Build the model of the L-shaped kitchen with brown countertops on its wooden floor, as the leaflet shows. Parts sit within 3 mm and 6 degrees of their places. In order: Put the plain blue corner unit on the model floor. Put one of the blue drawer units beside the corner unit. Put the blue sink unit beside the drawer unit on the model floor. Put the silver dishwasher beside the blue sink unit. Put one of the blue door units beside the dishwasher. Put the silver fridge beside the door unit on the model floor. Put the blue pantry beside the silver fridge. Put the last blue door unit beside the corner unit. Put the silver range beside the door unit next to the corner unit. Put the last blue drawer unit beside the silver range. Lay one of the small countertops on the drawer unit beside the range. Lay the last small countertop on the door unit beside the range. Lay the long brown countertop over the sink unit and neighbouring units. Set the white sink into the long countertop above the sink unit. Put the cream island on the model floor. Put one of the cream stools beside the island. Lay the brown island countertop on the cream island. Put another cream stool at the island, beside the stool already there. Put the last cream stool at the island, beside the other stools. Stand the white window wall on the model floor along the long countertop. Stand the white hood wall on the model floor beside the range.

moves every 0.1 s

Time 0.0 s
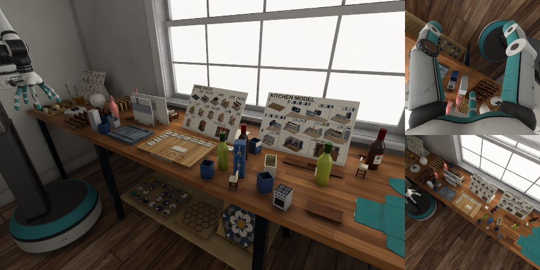C526 R293575514500600500443500582158t500410647i585472647m553573647r447573647l415472647e237442560

R499499501
Ri502499499l498499499
Ri510497495l490497495
Ri519494490l481494490
R500500500i518494489l482494489
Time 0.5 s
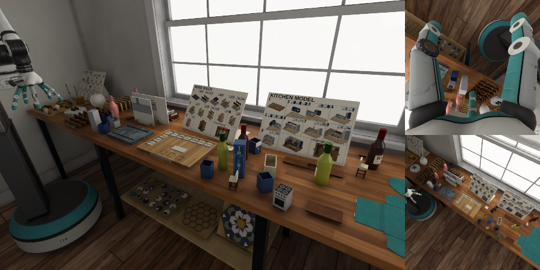C526 R293575514500600500443500582158t500410647i600467640m553573647r447573647l400467640e237441561

Ri517495487l483495487
Ri509497492l491497492
Ri509497492l491497492
hold
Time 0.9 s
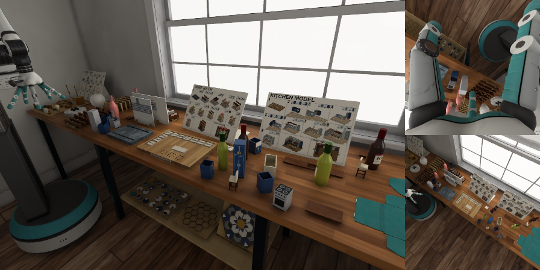C526 R293575514500600500443500582158t500410647i611464631m553573647r447573647l389464631e237442560

Ri504499496l496499496
R501501504500502500500t500504500m498497500r502497500
R505504510500505500500t500507500m496494500r504494500
R508507515501508500500t500510500m494492500r506492500
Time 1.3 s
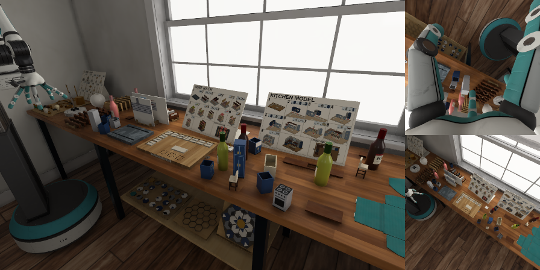C526 R294576516500600500447500585152t500416647i613464629m549568647r451568647l387464629e238442561

R509509517501510500500t500510500m494492500r506492500
R511511521502514501500t500508500m494492500r506492500
R514514526502519501500t500506500m494492500r506492500
R517516531502524501500t500505500m494491500r506491500
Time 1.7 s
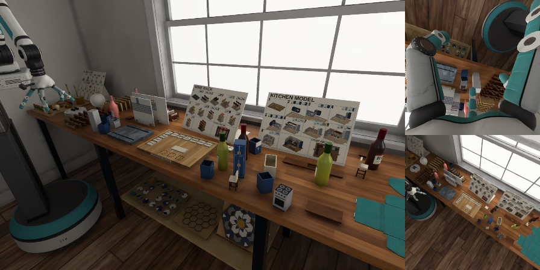C526 R300582526499600503470497595128t500427647i613463629m542558647r458558647l387464629e242444561

R519518535503528501500t500506500m494491500r506491500
R520519535503531502500t500507500m494491500r506491500
R518519534503531502500t500508500m493491500r507491500
R517517532503531502500t500508500m493491500r507491500
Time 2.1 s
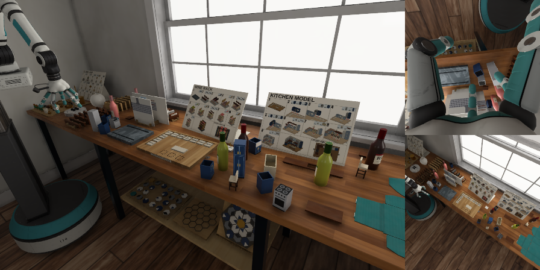C526 R309590541498600507514493599104t500436647i613464629m534547647r466547647l387464629e251448563

R517516531503532503500t500508500m493491500r507491500
R517516531503532503500t500508500m493491500r507491500
R516517531503531504500t500508500m497496500r503496500
R516516530503531504500t500509500m497496500r503496500
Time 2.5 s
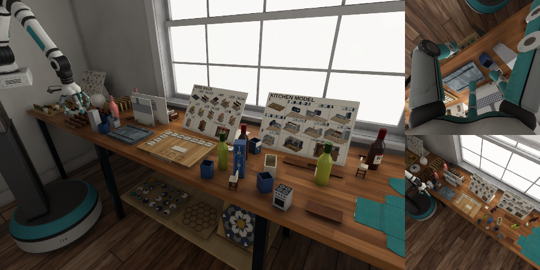C526 R316598554497599512558492581083t500446647i613464629m528538647r472538647l387464629e260453566

R516516530503532504500t500509500m498497500r502497500
R517516530503532505500t500505500
R517517531503531505500t500506500
R517517532503531506500t500504499i499500501m498497499r502497499l501500501
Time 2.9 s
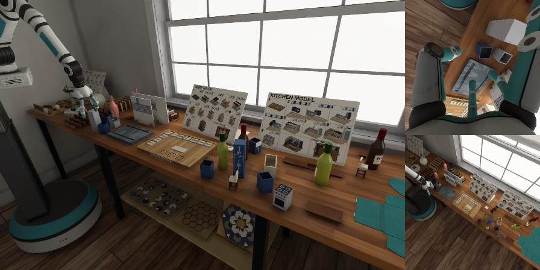C526 R324605567496598518589495545073t500454647i613464629m526536647r474535647l387464629e268460570

R518517533503531506500t500508498i496501504m496494498r504494498l504501504
R518518534502530506500t500502500i500500501m500500499r500500499l500500501
R519519535502529506500m501502500r499502500
R518520534502527506500t500498501m502503501r498503501
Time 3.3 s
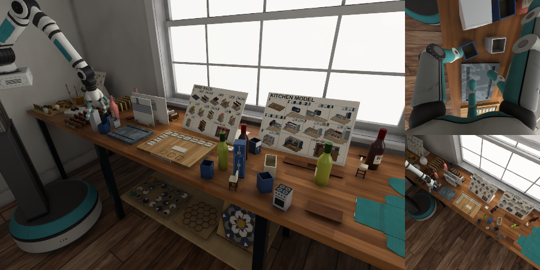C526 R333614582495597522600504502068t500458647i612464630m525534646r475534646l388464630e277468575

R517522531502524506500
R512523523502518504500i502499498l498499498
R507522514501511502500
R503516506
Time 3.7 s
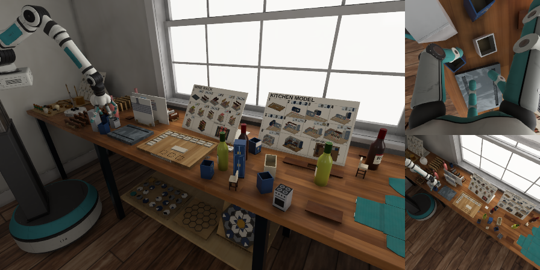C526 R338624591495597525597511479070t500457647i613463629m525535647r475535647l387463629e284478579

R500508502501501500500
hold
hold
Ri499500500l501500500
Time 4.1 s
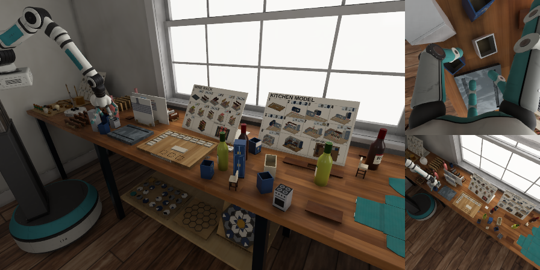C526 R338625591495596526597511479070t500457647i613463629m525535647r475535647l387463629e285480579

hold
hold
R498498499
Ri501500500l499500500
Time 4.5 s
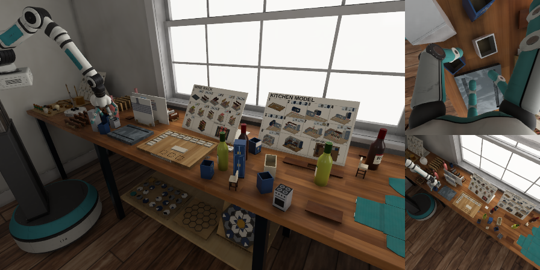C526 R338625591495596526597511479070t500457647i612463629m525535647r475535647l388463629e285479579

Ri500500501l500500501
Ri500500501l500500501
hold
R498499499
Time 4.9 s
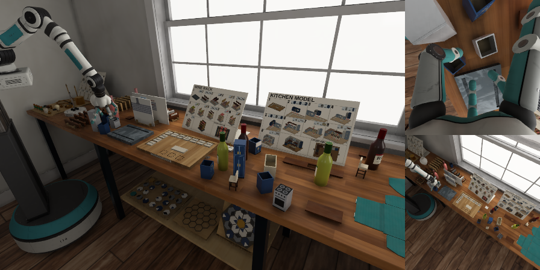C526 R338625591495596526597511479070t500457647i612463630m525535647r475535647l388463630e285479579

R492499492502500499500i501500499l499500499
R486500485504500499500
R483502480505500498500
R483508481506501498500
